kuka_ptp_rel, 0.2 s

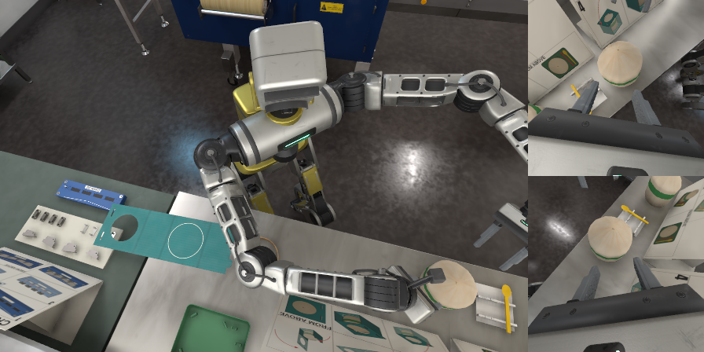R joints 72 8 -51 71 -109 75 -43, 574 75 942, 26 63 -73, 95 -4 30, 60. L joints 111 47 -123 60 -27 69 -103, 581 279 941, 19 -65 -73, -95 5 -30, 60. Torso joints 304. Base. Camera 498 -243 1711, -45 15 -88, 46 88 -8

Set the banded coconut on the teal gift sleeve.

R: PTP_REL {A1 -0.36, A2 -0.18, A3 -0.22, A4 -0.28, A5 -0.21, A6 -0.47, A7 -0.22}
L: PTP_REL {A1 -0.63, A2 -0.10, A3 0.13, A4 -0.18, A5 0.04, A6 -0.32, A7 -0.35}
